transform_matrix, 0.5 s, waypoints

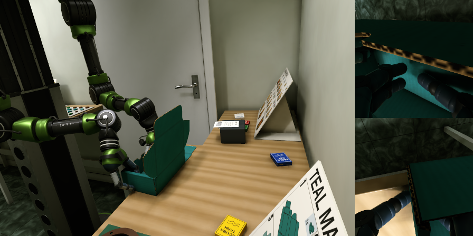R 456 -105 822, 40 9 -91, 4 99 12, 4, tips 0 -11 144, 12 10 145, -12 10 146. L 492 5 824, 20 -56 -80, 23 82 -52, 14, tips 0 14 144, 12 -18 147, -12 -18 147. Base. Camera 894 -593 1247, -41 86 -31, 91 39 -13
right matrix: -0.917 0.040 0.398 0.456 0.085 0.992 0.095 -0.105 -0.390 0.121 -0.913 0.822; gripper: 0.004; thumb: 0.000 -0.011 0.144; index: 0.012 0.010 0.145; middle: -0.012 0.010 0.146
left matrix: -0.952 0.229 0.202 0.492 0.079 0.824 -0.561 0.005 -0.295 -0.519 -0.802 0.824; gripper: 0.014; thumb: 0.000 0.014 0.144; index: 0.012 -0.018 0.147; middle: -0.012 -0.018 0.147
base: 0.000 0.000 0.000

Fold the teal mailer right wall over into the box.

right matrix: -0.891 0.033 0.452 0.456 0.084 0.992 0.092 -0.104 -0.446 0.120 -0.887 0.826; gripper: 0.000; thumb: 0.000 0.008 0.134; index: 0.012 -0.001 0.140; middle: -0.012 -0.008 0.136
left matrix: -0.955 0.224 0.195 0.490 0.078 0.823 -0.563 0.003 -0.287 -0.522 -0.803 0.812; gripper: 0.051; thumb: 0.000 0.049 0.149
